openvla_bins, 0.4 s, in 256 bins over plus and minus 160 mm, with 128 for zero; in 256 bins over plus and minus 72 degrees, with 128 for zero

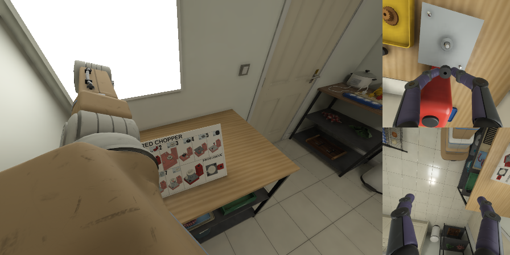R 410 116 112, 0 76 64, -54 -54 64, 126, tips 0 -74 146, 0 74 147. L -406 159 771, 1 76 64, -58 -52 63, 18, tips 0 16 146, 0 -19 146. Base. Head 57 40. Camera 721, 0 -76 -65

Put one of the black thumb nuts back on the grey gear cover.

128 128 128 128 128 128 255 128 128 128 128 128 128 121 106 145 128 124 125 8 128 128 128 128 128 128 128 128 128 128 128
